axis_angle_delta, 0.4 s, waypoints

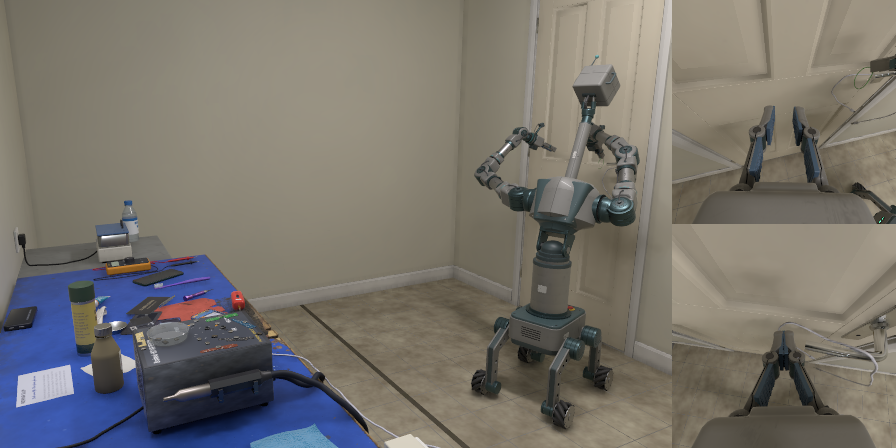R 691 85 302, 73 -11 -67, -14 -99 0, 0. L 668 346 324, 77 -49 -41, -53 -85 0, 24. Base. Camera -2315 -1013 588, 67 71 -22, 72 -69 -1

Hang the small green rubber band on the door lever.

right position: -0.3 -0.7 0.1
base: 0.0 0.0 0.0
